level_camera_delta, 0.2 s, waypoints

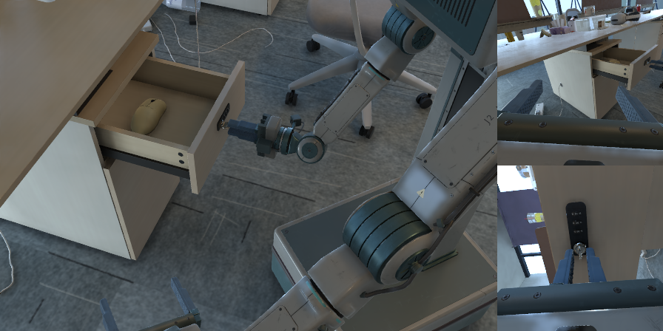R -37 1006 973, -95 0 32, 0 100 0, 18. L -173 823 411, -46 11 88, 87 22 43, 110. Camera 1611, 0 77 64, 100 0 0

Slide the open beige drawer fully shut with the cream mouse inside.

R488500504500500500497 L500500500500500500500
